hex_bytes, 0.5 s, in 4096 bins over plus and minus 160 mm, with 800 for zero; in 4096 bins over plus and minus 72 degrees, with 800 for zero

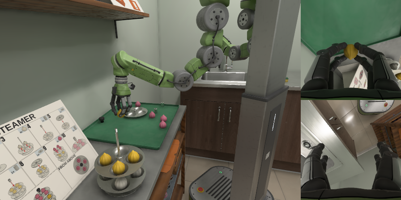R 492 278 1496, 0 100 0, -78 0 -63, 126, tips 18 -74 147, 18 74 147, -18 74 147, -18 -74 147. L -164 355 833, -9 99 -10, 76 1 -65, 16, tips 19 15 147, 18 -17 147, -18 -17 147, -18 16 146. Base. Camera 490, -2 33 94, 100 5 0

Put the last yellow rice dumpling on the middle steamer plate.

7FF8057FF800800800000800800800800800800800800800800800800336D038147AC829578FD580080080080080C7F480080080080080F806800800800
